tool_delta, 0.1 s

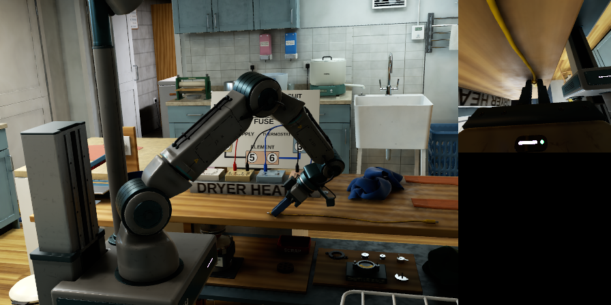R 118 540 1366, -69 70 19, -26 0 -97, 11. Base. Camera 556, -1 25 97, 100 5 0

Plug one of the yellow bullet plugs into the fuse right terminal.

R502499502500500500489
